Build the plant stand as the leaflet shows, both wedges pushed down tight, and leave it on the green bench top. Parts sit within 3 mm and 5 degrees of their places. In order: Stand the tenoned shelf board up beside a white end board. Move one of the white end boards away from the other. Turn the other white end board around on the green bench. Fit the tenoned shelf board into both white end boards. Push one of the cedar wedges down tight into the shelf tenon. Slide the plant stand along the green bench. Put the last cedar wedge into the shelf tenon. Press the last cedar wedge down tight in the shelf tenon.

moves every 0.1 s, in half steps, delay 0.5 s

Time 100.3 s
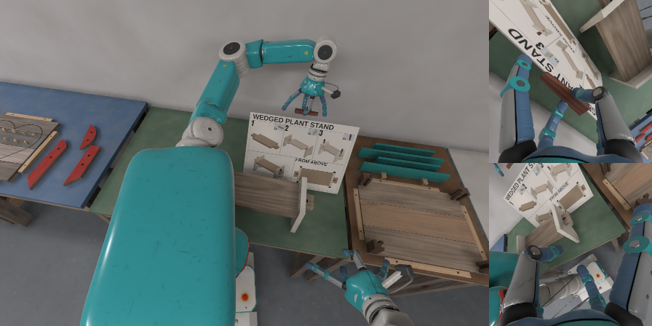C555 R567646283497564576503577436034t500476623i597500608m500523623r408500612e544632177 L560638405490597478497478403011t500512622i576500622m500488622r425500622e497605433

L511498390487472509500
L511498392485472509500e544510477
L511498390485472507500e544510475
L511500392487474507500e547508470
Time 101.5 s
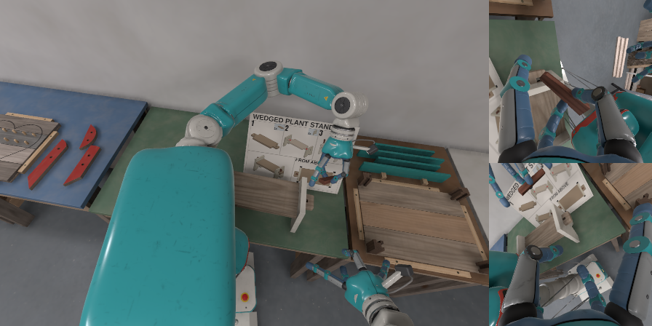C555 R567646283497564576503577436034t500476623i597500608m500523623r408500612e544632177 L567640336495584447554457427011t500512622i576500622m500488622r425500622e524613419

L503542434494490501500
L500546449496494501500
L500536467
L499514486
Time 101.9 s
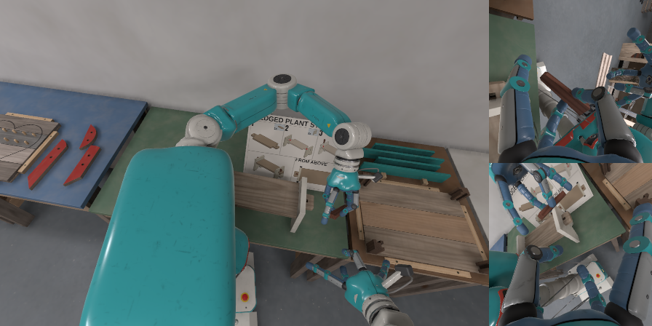C555 R567646283497564576503577436034t500476623i597500608m500523623r408500612e544632177 L570646313500579438569455443011t500512622i576500622m500488622r425500622e534617409

L497500496
hold
hold
R498498502 L498498502 B500499502
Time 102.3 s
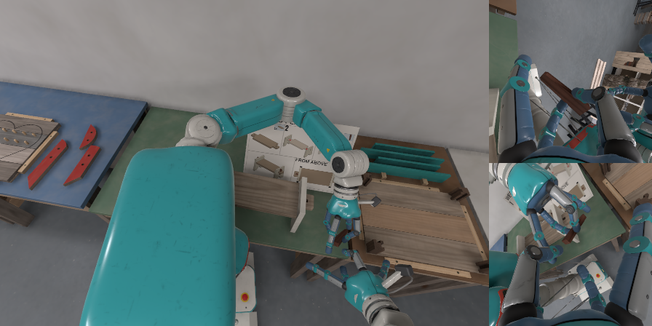C555 R567646283497564576503577436034t500476623i597500608m500523623r408500612e544632177 L571656299503577436573455449011t500512622i576500622m500488622r425500622e541624399

B499499506
B499499514
B498499521
L496496501 B498500529
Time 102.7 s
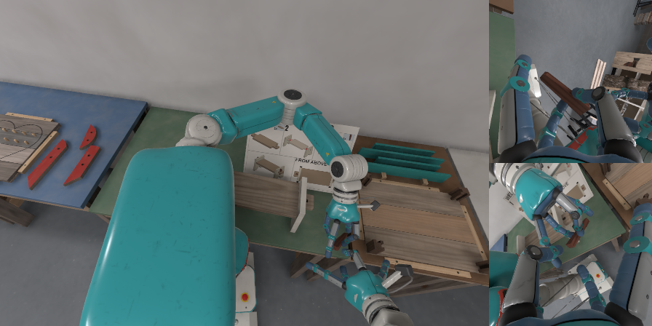C555 R567646283497564576503577436034t500476623i597500608m500523623r408500612e544632177 L571657298503576436573455449011t500512622i576500622m500488622r425500622e541624399

B498501534
R500498502 L500498502 B497502541
B496503549
B496505554
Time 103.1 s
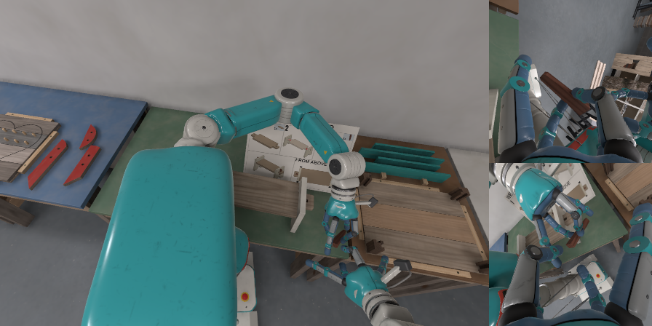C555 R567646286495564576505577436034t500476623i597500608m500523623r408500612e546632179 L571657301505576436575455451011t500512622i576500622m500488622r425500622e539624400

B496507560
B496508566
L498498502 B496510572
R498498502 B496512577
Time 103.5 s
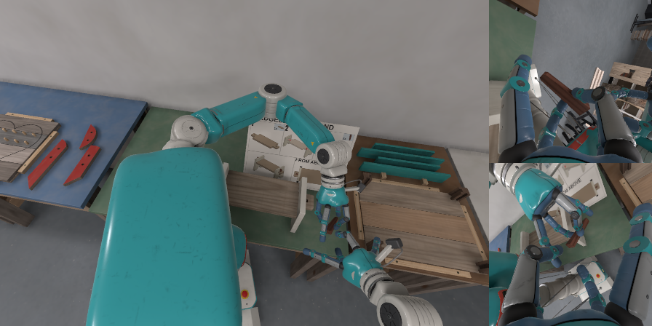C555 R566646297485564575513577437034t500476623i597500608m500523623r408500612e559632189 L567657313513577437580454461011t500512622i576500622m500488622r425500622e521624408

B495515581
B496517587
B496519593
R499498504 L499498504 B497522591
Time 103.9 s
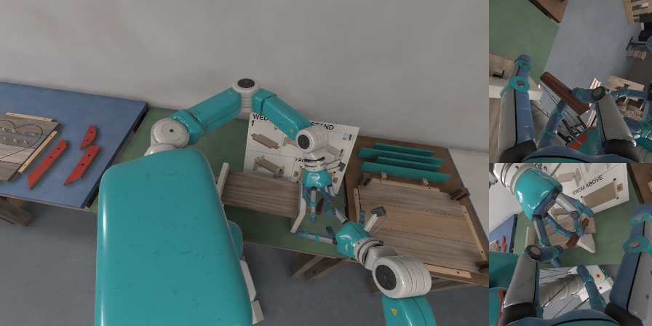C555 R562646311473564572522577440034t500476623i597500608m500523623r408500612e571632201 L561657326523577440585454474011t500512622i576500622m500488622r425500622e504624412

B496524591
B496527587
B496530585
B496533584
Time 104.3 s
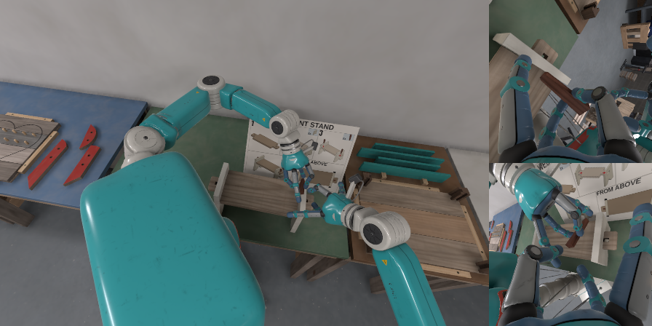C555 R553646329458564564535577446034t500476623i597500608m500523623r408500612e586632223 L548657344536577446589454494011t500512622i576500622m500488622r425500622e475624415

B496536578
B496539571
B495542566
B495545564
